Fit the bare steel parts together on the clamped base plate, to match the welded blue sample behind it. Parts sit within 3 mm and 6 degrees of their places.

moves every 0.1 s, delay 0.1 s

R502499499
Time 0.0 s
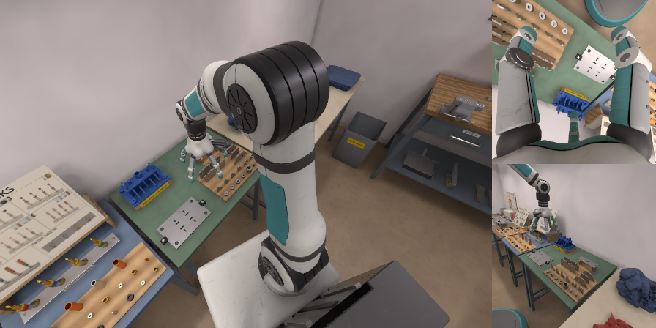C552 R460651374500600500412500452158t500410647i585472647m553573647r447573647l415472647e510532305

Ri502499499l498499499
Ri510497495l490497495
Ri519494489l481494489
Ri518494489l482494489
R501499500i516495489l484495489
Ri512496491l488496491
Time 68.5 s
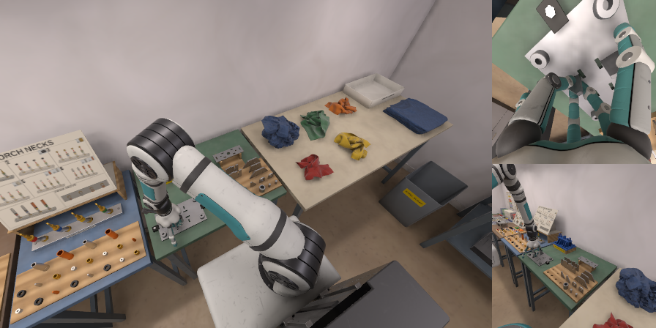C552 R419723340500600501587499549002t500492646i589471645m506508646r495507647l411471645e461570317

Rm500501500r500501500
hold
Rt500500499m500500499r500500499
Rt500499499i502499499m500500499r500501499l498499499
Rt500495499i503499499m502503499r497504499l497499499
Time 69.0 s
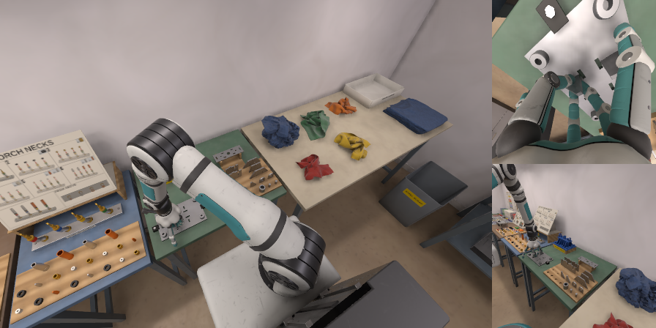C552 R419723340500600501587499549007t500489646i589471645m507509647r493509647l411471645e461570317

Rt500493501i512496493m503504500l489496494
Ri515495491l487496492
Rt500498501i515495490l487496492
R501496500i512496491l489497492
R501489500i508498493l492497494
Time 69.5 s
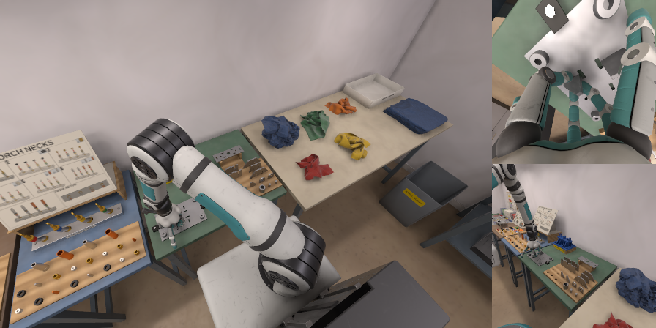C552 R419723340500600501587499549017t500483647i604466637m510513647r490513646l398467638e461570317

R502478500i505498495l493498494
R502464500i503499497l495498496
R508463503500498500500
R518473509500493500500
R524486514499488500500
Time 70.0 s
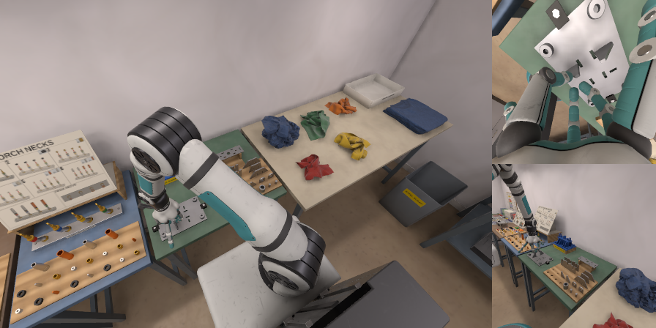C552 R420710340500600501586500550018t500483647i612463629m510514647r490513646l387463629e467561314

R524494515499484500500i501500500
R525497515500482500500
R529498515500482500500
R532499517500482500500
R533499519501481500500
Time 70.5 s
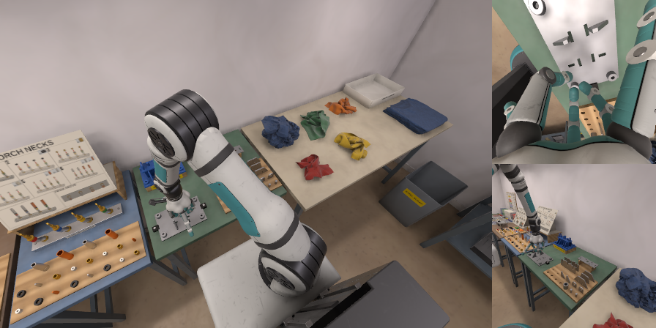C552 R433707348500600500568500573018t500483647i613463629m510514647r490513646l387463629e475556319

R533499519501481499500
R532499518500481499500
R532499518500482500500
R532499519500482500500
R532499518500481500500
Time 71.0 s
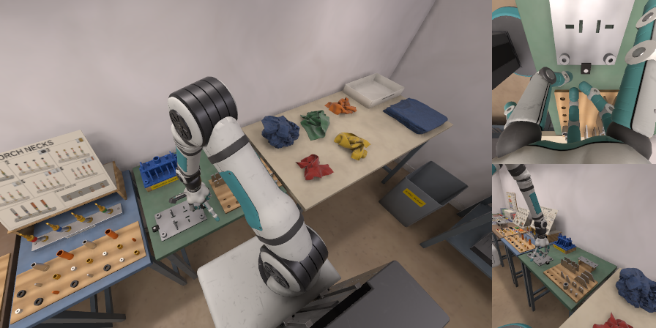C552 R450707358500600500539500592018t500483647i613463629m510514647r490513646l387463629e483553325

R532499518500481500500
R532499518500481499500
R532499518500481499500
R532499518501482500500
R533500518501482500500
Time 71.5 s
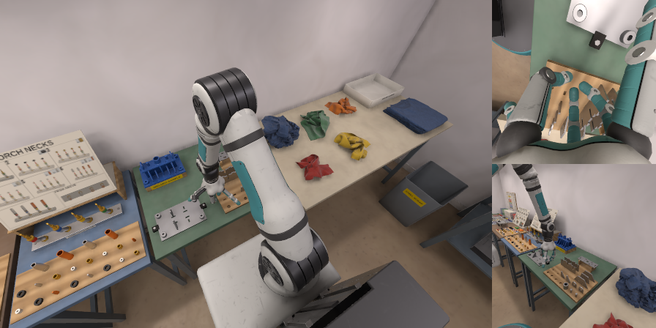C552 R467707368500600500504500600018t500483647i613463629m510514647r490513646l387463629e492552332

R533500518500481500500
R532499519500481500500
R531499518500481499500
R530499517500481499500
R525499514500482500500
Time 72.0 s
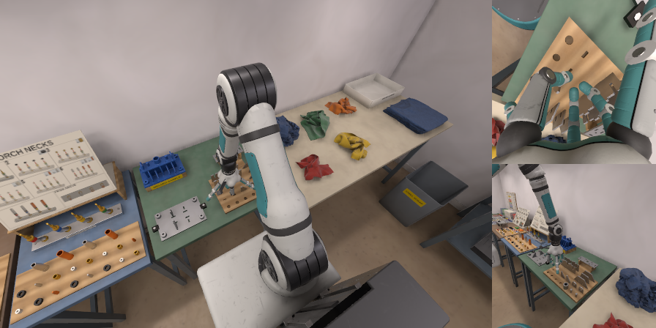C552 R483707379500600500470500595018t500483647i613463629m510514647r490513646l387463629e502553337

R518500510501482500500
R516502509501486500500
R518504510500492500500
R517505509
R511507505
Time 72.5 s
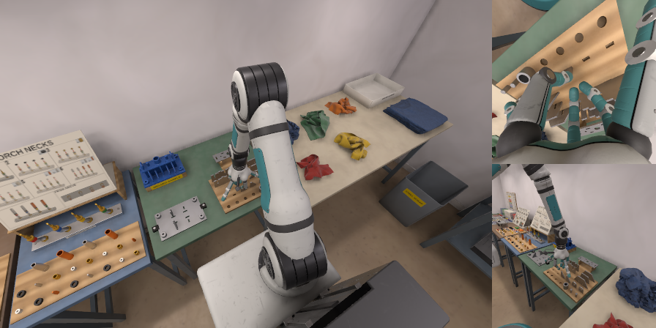C552 R494708385499600500445500583018t500483647i613463629m510514647r490513646l387463629e509554342

R505507502
hold
hold
hold
hold
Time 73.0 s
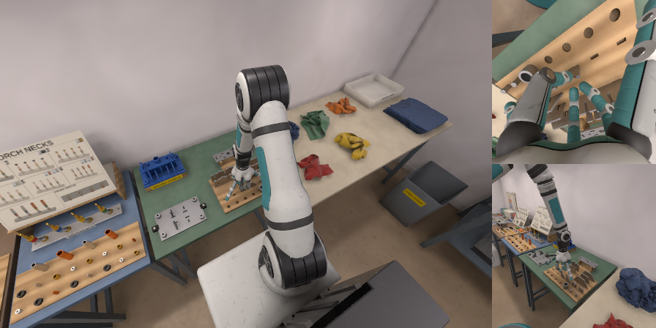C552 R497710387500600500445500583018t500483647i613463629m510514647r490513646l387463629e510556344

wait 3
R501505500
R501512501501500499500
R501518500
R500519500
R501518500
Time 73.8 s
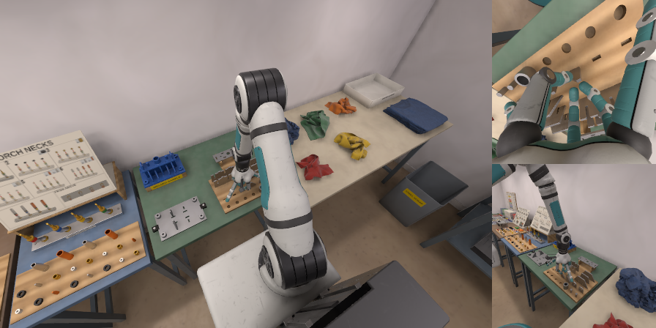C552 R497715387501600500445500583018t500483647i613463629m510514647r490513646l387463629e508560346

R501514499
R501507499
hold
hold
Rt500502500m498498500r501499500
R501500499t500505500m497496500r503496500
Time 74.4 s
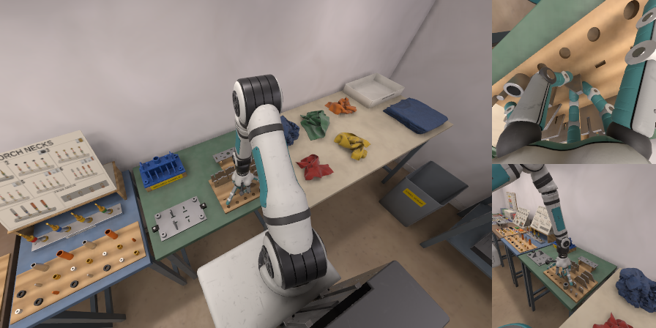C552 R497721387501600501445500583018t500483647i613463629m510514647r490513646l387463629e508564350

Rt500505500m497496500
Rt500505500m496495500r503496500
Rt500505500m496495500r503496500
Rt500505500m497496499r503496500
Rt500500499m499499499r504495501
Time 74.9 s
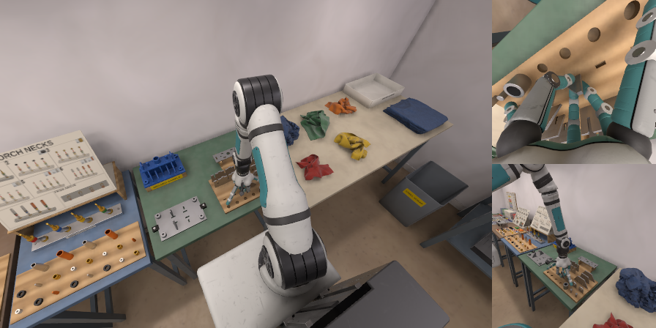C552 R497722387501600501445500583007t500489647i613463629m507509648r493509647l387463629e508565350

Rt500506496m495494496r505494498
Rt500516490i497501502m490486490r509488490l502501502
Rt500525483i494502505m485480484r514482482l505502505
R500498499t500527481i494502505m484479482r515481481l507502506
R500492499t500525482i494502505l507502506
